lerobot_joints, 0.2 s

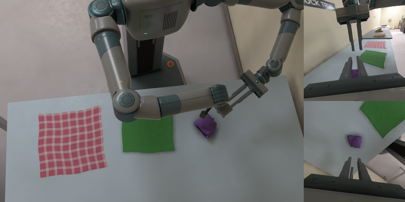R joints 96 5 -91 92 -79 75 -25, 534 152 1051, -8 24 -97, -93 -36 -1, 25. L joints 30 74 -47 120 142 -29 103, 525 223 1031, 35 -90 -25, -93 -36 0, 18. Torso joints 747. Base. Camera 890 -304 2430, -32 13 -94, 29 96 3
{"right_j1.pos": 96.0, "right_j2.pos": 5.4, "right_j3.pos": -91.4, "right_j4.pos": 92.2, "right_j5.pos": -78.6, "right_j6.pos": 75.3, "right_j7.pos": -25.5, "right_grip.pos": 19, "left_j1.pos": 29.7, "left_j2.pos": 74.3, "left_j3.pos": -46.9, "left_j4.pos": 119.5, "left_j5.pos": 141.6, "left_j6.pos": -28.7, "left_j7.pos": 102.7, "left_grip.pos": 14, "t1.pos": 747.1, "forward.pos": 0.0, "left.pos": 0.0, "turn_left.pos": 0.0}

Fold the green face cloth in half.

{"right_j1.pos": 96.2, "right_j2.pos": 6.2, "right_j3.pos": -91.3, "right_j4.pos": 93.5, "right_j5.pos": -78.7, "right_j6.pos": 75.1, "right_j7.pos": -24.9, "right_grip.pos": 19, "left_j1.pos": 30.2, "left_j2.pos": 74.5, "left_j3.pos": -47.4, "left_j4.pos": 120.6, "left_j5.pos": 140.6, "left_j6.pos": -27.8, "left_j7.pos": 103.7, "left_grip.pos": 14, "t1.pos": 747.0, "forward.pos": -13.1, "left.pos": -14.7, "turn_left.pos": -0.9}
